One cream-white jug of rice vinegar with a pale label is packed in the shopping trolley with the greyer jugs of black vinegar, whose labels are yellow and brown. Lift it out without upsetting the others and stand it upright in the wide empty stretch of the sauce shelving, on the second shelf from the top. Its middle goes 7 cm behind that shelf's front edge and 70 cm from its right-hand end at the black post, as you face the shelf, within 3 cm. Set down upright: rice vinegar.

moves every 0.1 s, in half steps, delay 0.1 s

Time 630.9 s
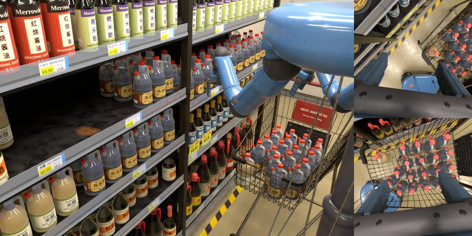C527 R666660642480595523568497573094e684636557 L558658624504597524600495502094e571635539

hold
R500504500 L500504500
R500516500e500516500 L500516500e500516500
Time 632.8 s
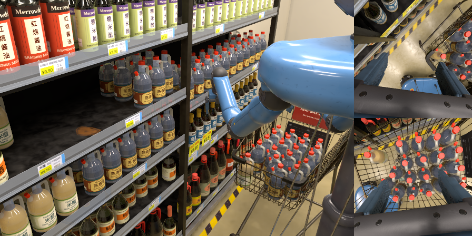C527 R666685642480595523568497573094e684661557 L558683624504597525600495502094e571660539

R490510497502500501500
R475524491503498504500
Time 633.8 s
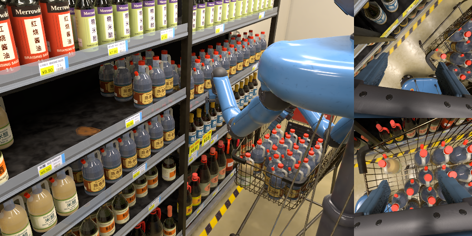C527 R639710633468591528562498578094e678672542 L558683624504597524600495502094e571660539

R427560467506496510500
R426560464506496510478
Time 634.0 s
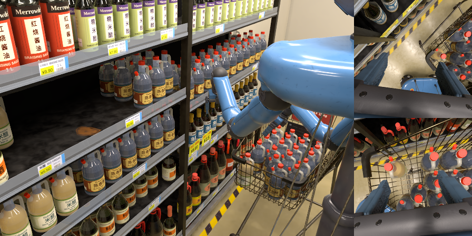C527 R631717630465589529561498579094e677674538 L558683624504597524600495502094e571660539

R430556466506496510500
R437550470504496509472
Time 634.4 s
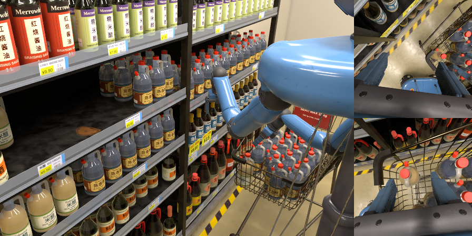C527 R616729623458585531559500581066e674676532 L558683624504597524600495502094e571660539

R479516489
hold
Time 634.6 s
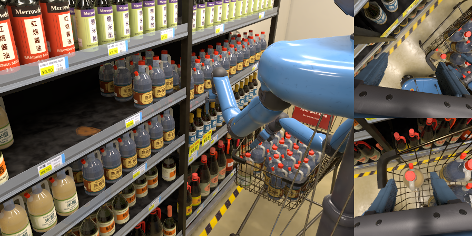C527 R613732621456584532559500581066e673676531 L558683624504597524600495502094e571660539

hold
hold
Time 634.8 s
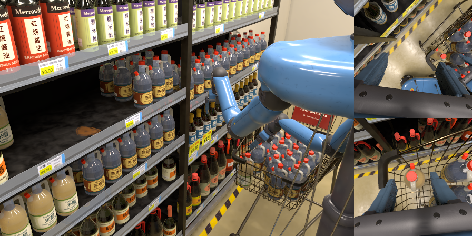C527 R612732621456584532559500581066e673677531 L558683624504597524600495502094e571660539

hold
R492520502500498500497
R484544505500498500493
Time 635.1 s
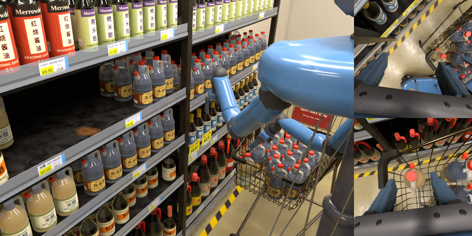C527 R612733621456584532559500581066e673677531 L558683624504597524600495502094e571660539

R480558507500500500500
R478562506500502500491
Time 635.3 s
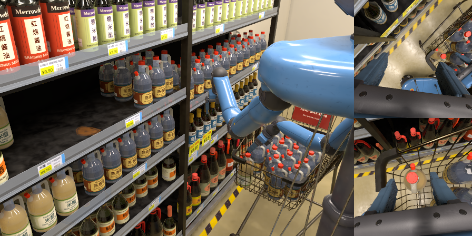C527 R610739622456584532558500581059e672675532 L558683624504597525600495502094e571660539

R481556506
R484544505500500500460
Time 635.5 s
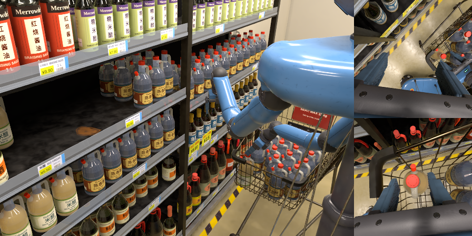C527 R607746623456584532559500581056e669673536 L558683624504597524600495502094e571660539

R492524502500500500460
R498506499502500501460
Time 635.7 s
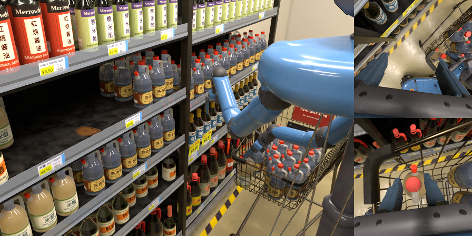C527 R606750623456584532559500581035e667671539 L558683624504597524600495502094e571660539

R501500498500500500471
hold
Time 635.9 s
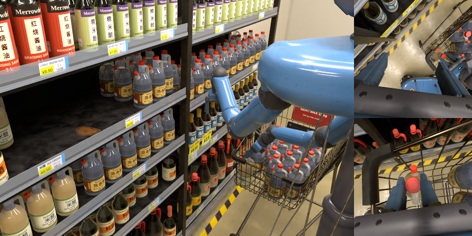C527 R606751623456584532559500581029e667671539 L558683624504597524600495502094e571660539

hold
hold
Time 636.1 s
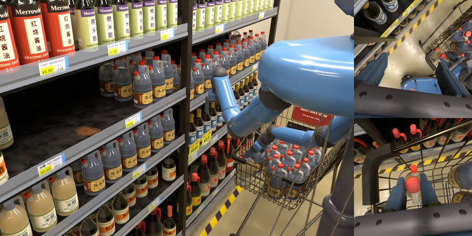C527 R606751623456584532559500581028e666670540 L558683624504597524600495502094e571660539

R501478498 L507506488502508496500
R501452498 L513512475505516491500
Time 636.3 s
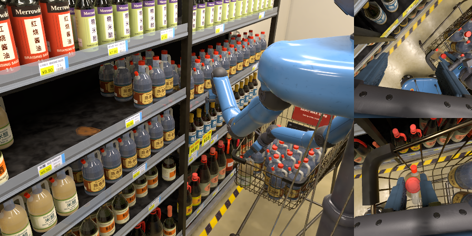C527 R606751623456584532559500581028e667670540 L558683624505597525600495501094e571660539

R498422504 L517518464508524486500
R499400502 L521520457510528482500
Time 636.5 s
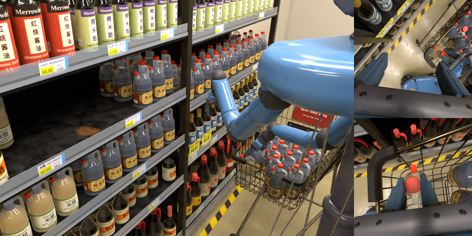C527 R606745623456584531559500581028e668672537 L560685621510596526599491493094e571662536

R501390498 L520522454510530482500
R500386500 L520522454512530482500
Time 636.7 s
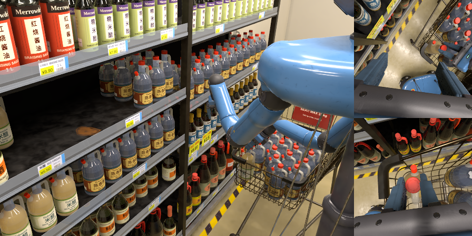C527 R606734623456584532559500581028e669674535 L562688616520594528597485482094e570666531

R499386502 L519524456515530481500
R499384502 L517526459517528482500
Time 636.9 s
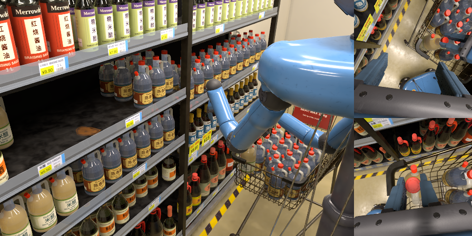C527 R606723623456584532559500581028e670674534 L565690611530591530593479470094e569670526

R498384499 L514524462519526481500
R496384498502498501500 L512524461522524480500
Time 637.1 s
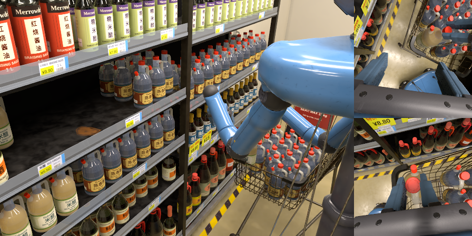C527 R606711623456584532559500581028e669674534 L566693607539586532587475458094e569673520

R492384498 L507522463524520481500
R481388492502496501500 L503522465526518482500
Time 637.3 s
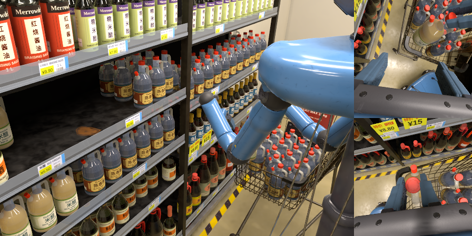C527 R606699623456584532558500581028e668673536 L568696603549580536581473448094e569676514

R456412481501490503500 L498522470529516484500
R429438468501482503500 L496524473532512483500
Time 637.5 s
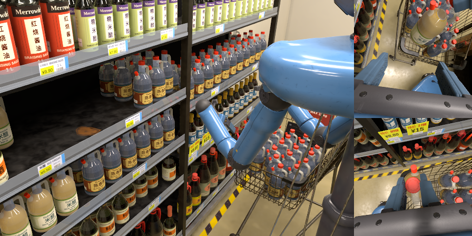C527 R603688622455584531557500582028e666671539 L568699599556572540576474440094e569678509

R412458457502478501500 L493524476534508484500
R407468449500476500500 L488522475533506486500
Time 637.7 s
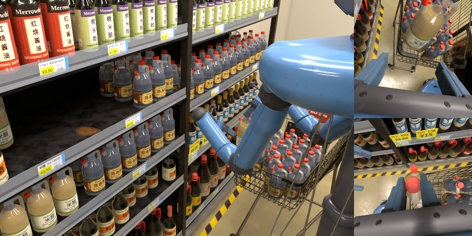C527 R594683618453584527550500587029e662668541 L567701597562563546572477434094e569680503

R413470446499476502500 L485520478534504487500
R423468449501478503500 L481520481536500488500
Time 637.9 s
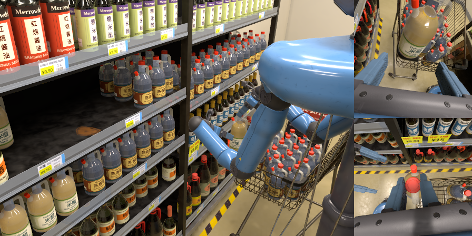C527 R584680612451584523542500591029e657666541 L565704594567553552569482430094e570682498

R444474461502484501500 L480520482535498490500
R462480473500488500500 L481518485534496491500
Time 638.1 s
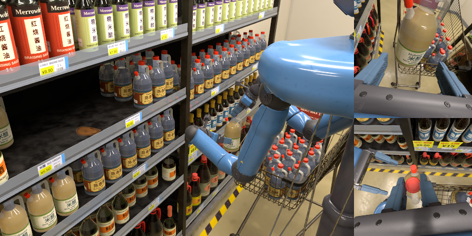C527 R575678607449584519535500594029e653664541 L563706592569542559569489428094e571683494

R483486486 L483516489529496493500
L487512491521496495500
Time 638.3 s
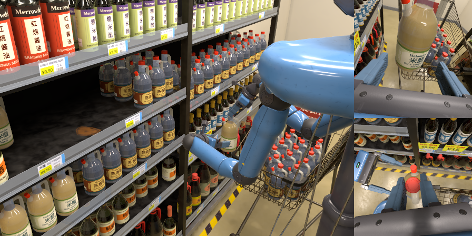C527 R572676605449584517531500595029e650662541 L561708591569532565570496429094e572683492

L494504494511498497500
hold
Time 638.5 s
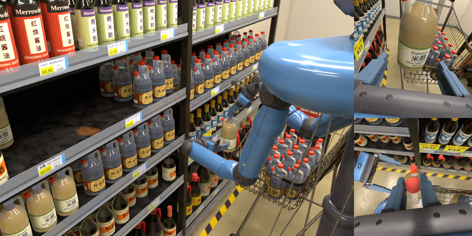C527 R572676605449584517531500595029e650662541 L559710590568526568571499429094e572684491

L501498498
hold
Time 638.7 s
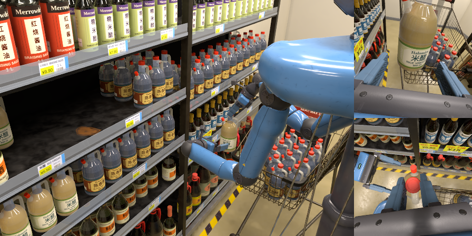C527 R572676605449584517531500595029e650662541 L559710590569526568571499429094e572684491

hold
hold
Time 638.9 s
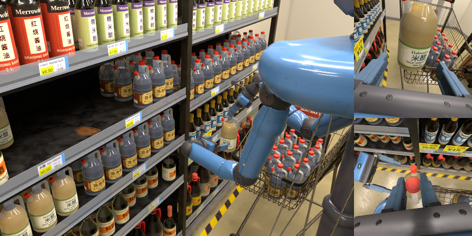C527 R572676605449584517531500595029e650662541 L559710590569526568571499429094e572684491

R504492497
L502498496
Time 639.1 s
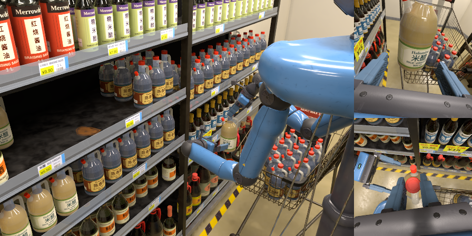C527 R572676605449584517531500595029e650662541 L559710590569526568571499429094e572684491

R502492496
R502492496
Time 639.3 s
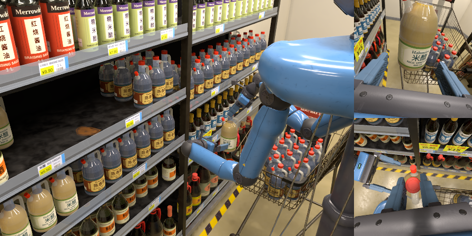C527 R572676605449584517531500595029e650662541 L559710590569526568571499429094e572684491

L501498498
hold
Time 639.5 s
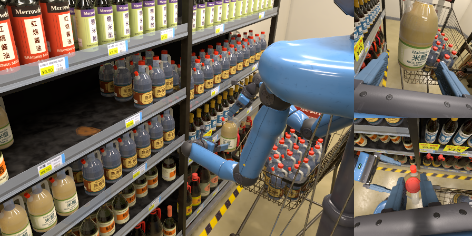C527 R572676605449584517531500595029e650662541 L559710590569526568571499429094e572684490

hold
L518498512
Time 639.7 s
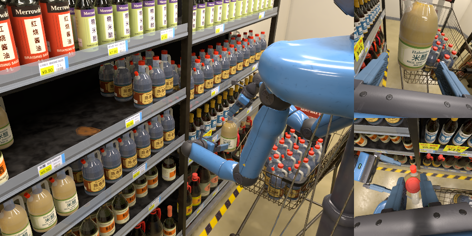C527 R572676605449584517531500595029e650662541 L559709590569526568571499429094e572684490

L535500528
L543500537
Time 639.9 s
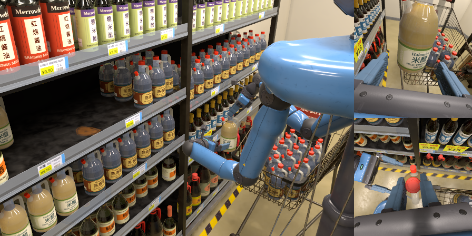C527 R572676604449584517531500595029e650662541 L562710592569526568571499429094e572684491

L546500541
L547500544
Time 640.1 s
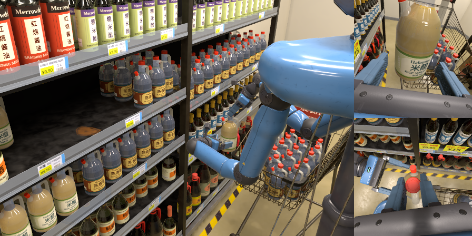C527 R572676605449584517531500595029e650662541 L567710597569526568570499429094e573684492

L545498543502500501500
L538498534
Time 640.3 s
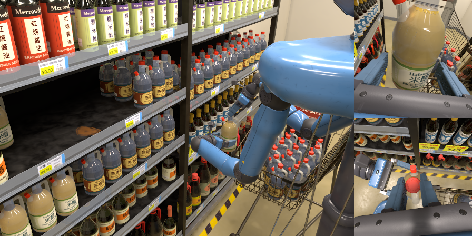C527 R572676605449584517531500595029e650662541 L572710602569526568570500429094e573683494

L531498526
L517498514
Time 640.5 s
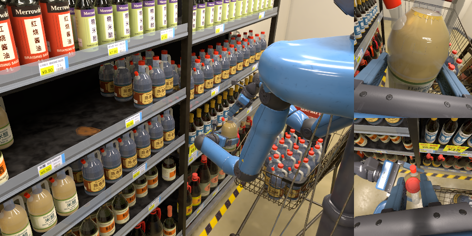C527 R572676605449584517531500595029e650662541 L576710606569526568570500429094e573683496

hold
hold
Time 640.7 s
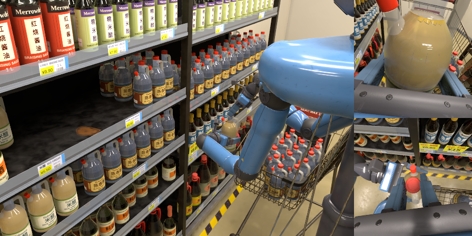C527 R572676605449584517531500595029e650662541 L577710607569526568570500429094e574683497

L499498497500500500492
L501498498
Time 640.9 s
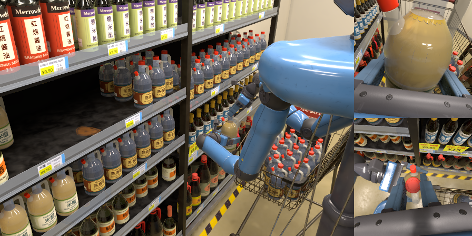C527 R572676605449584517531500595029e650662541 L577710607569526568570500429094e574683497

hold
L503498499500500500492
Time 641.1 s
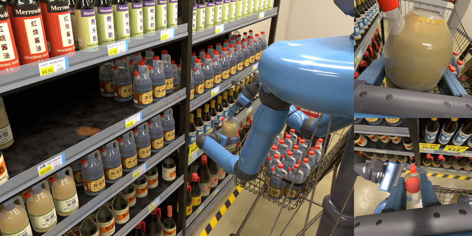C527 R572676605449584517531500595029e650662541 L577710607569526568570500429088e574683497

hold
R502494496501500503500
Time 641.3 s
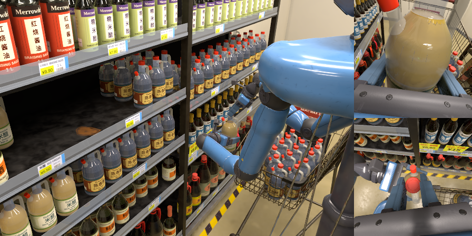C527 R572676605449584517531500595028e650662541 L578710607569526568570500429086e574683497

L501498498500500500492
L501498498500500500492
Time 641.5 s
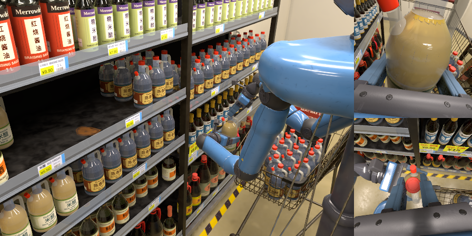C527 R572676605448584517531500595028e650662541 L578710607569526568570500429085e574683497

R501494498
hold
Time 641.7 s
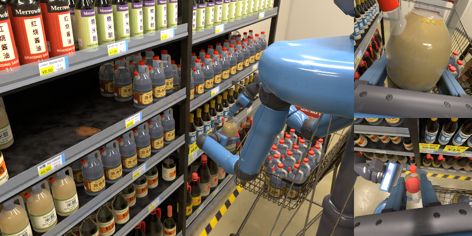C527 R572676604448584517531500595028e650662541 L578710607569526568570500429084e574683497

hold
R501498498500500500523
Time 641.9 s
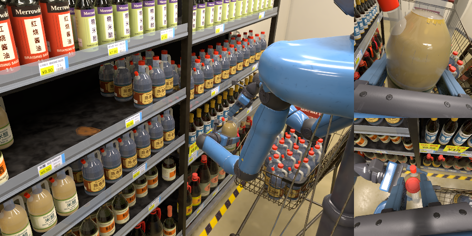C527 R572676605448584517531500595028e650662541 L577710607569526568570500429084e574683497

L501498498500500500492
R501498498502500501500 L501496498
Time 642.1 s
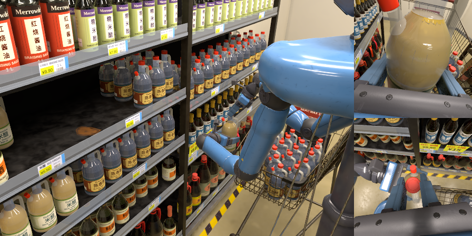C527 R572676605449584516531500595028e650662541 L578710607569526568570500429084e574683497

hold
hold
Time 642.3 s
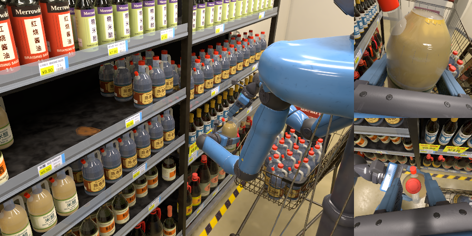C527 R572676605448584517531500595050e650662541 L578711607569526568570500429084e574683497

R502500496
R505486496501500503500
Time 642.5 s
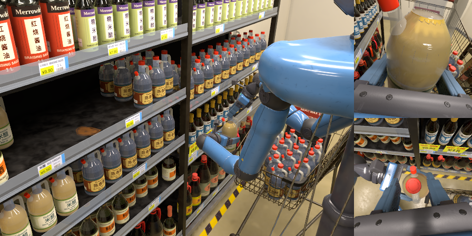C527 R572676605448584517531500595051e650662541 L578710607569526568570500429083e574683497

R510462494503500506500
R526456507504504509500
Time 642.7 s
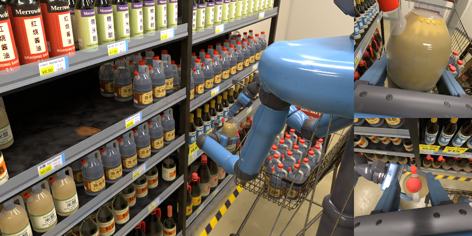C527 R572674604447583518531500595051e650662541 L578710607569526568570500429083e574683497

R546470529502508508500
R560490549501512507500 L493490492500496500500
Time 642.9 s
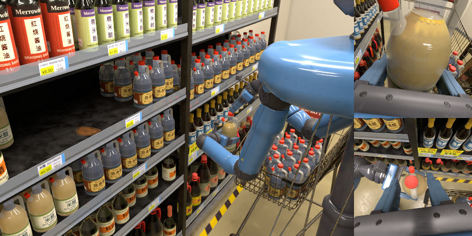C527 R576669606444581520533499594051e652663541 L577710607569526568570500429083e574683497

R565508560502516505500 L477484479500492500500
R563520564503518504500 L457474463500486500500
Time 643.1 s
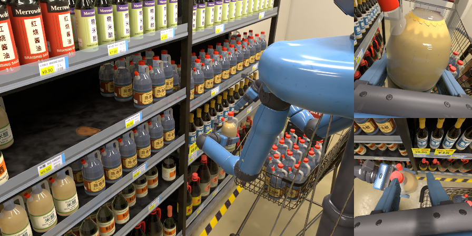C527 R583669612443579523538500592051e655664543 L576710606567526569572500431083e574683496

R559522559501516503500 L440464447500478500500
R549518547502514501500 L429456439503474499500
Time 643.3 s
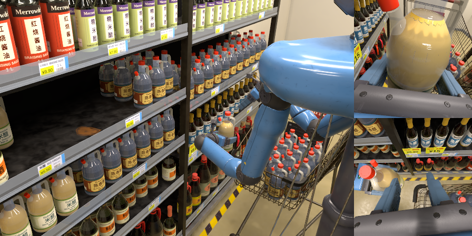C527 R590672620444578527544500590051e659665544 L570707602562527574576500435083e575684492

R538512534502510501500 L424454434503474499500
R527506522502506501500 L424456434500472500500
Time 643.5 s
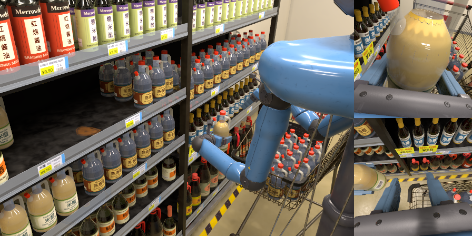C527 R595674625445578530548500588051e661665545 L562702595554526580583500444083e578685485

R511502508 L424458434500472500500
L423458433501472498500
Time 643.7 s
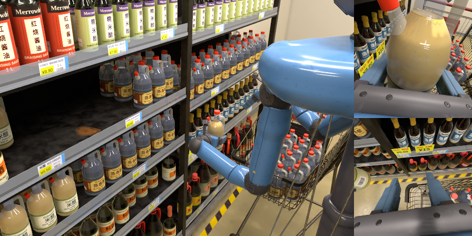C527 R597674627445578531550500587051e663665546 L553698587545527585588500453083e581686480

L423458433501472498500
R501496498 L421456432502472501500
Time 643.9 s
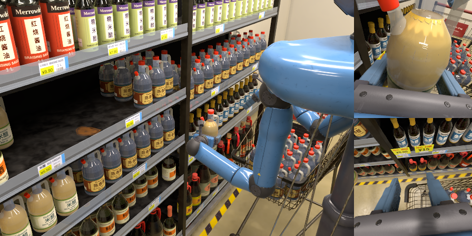C527 R597675627445578532550500587051e663665546 L545694580536526589593499463083e584686477

L421456432502472501500
L423456433500472500500
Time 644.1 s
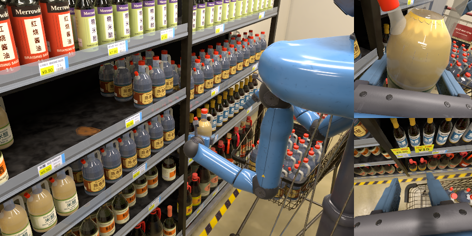C527 R597674627445578532550500587051e663665546 L536689572526526593596500473083e587686475

L422456435500472500500
L420456434500470500500
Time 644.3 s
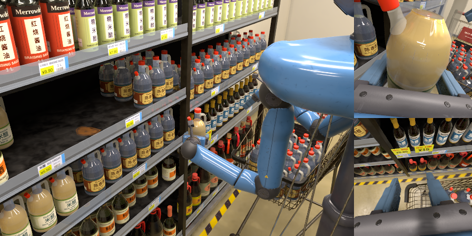C527 R597674627445578532550500587051e663665546 L527685565516526595599500483083e588686474

L421456432502472501500
L422454430502472501500
